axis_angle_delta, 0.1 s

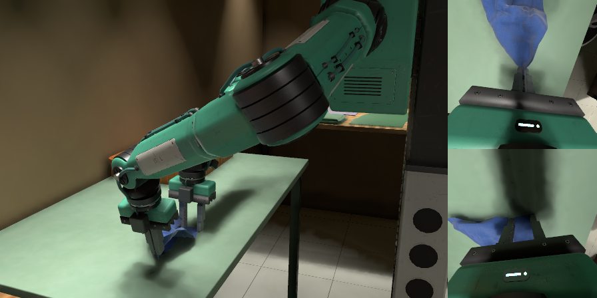R 435 258 14, 3 0 -100, -100 1 -3, 35. L 422 454 48, 0 -28 -96, -100 -1 0, 2. Base. Camera -27 1189 489, 36 -90 -26, -93 -37 -1

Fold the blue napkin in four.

right position: 0.0 -0.1 -0.2; rotation: 0.21 0.98 0.00 1.2
left position: 0.0 0.0 0.0; rotation: -0.50 0.84 0.21 0.1; gripper: 0.3
base: 0.0 0.0 0.0
